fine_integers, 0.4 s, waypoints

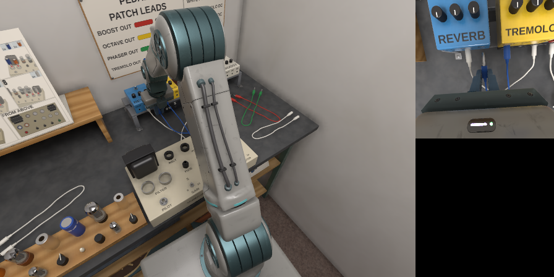R 635 -29 102, 27 2 -96, 6 -100 0, 13. Base. Head -30 50. Camera -10 111 665, 56 -32 -76, -50 -87 0
63536,-2900,10174,-30984,-924,-4243,1252,0,0,0,-5225,8663

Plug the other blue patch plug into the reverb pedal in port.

64523,-2696,10276,-30957,-915,-4111,25,0,0,-1,-5221,8662
